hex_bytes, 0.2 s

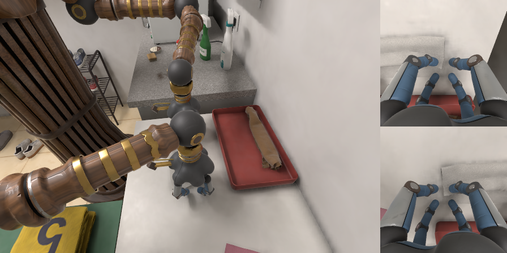R -21 571 261, 0 100 0, 64 0 77, 44, tips 0 -32 179, 32 0 179, 0 32 179, -32 0 179. L -45 572 498, 0 100 0, -77 0 64, 44, tips 0 32 179, 32 0 179, 0 -31 179, -31 0 179. Base. Camera 1419, -4 74 68, 100 5 0

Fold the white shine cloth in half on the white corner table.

8057EE801800800800C698008008008008008008008008008008008007F97F97FD800800800C6E800800800800800800800800800800800800800800800
